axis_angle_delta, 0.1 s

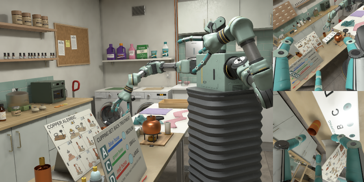R 547 -407 208, 46 -11 -88, 8 99 -8, 78, tips 0 -47 147, 41 24 146, -41 24 147. L 373 262 570, 40 -82 -40, -86 -48 14, 142, tips 0 82 147, 71 -41 147, -71 -41 147. Base. Camera 1023 1321 569, -33 -93 -13, -94 34 -4

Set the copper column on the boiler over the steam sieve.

right position: 4.3 -2.5 -3.4; rotation: 0.52 0.52 -0.68 15.4; gripper: 7.9; thumb: 0.0 0.0 0.0; index: 0.0 0.0 0.0; middle: 0.0 0.0 0.0
left position: 0.0 0.0 0.0
base: 0.0 0.0 0.0
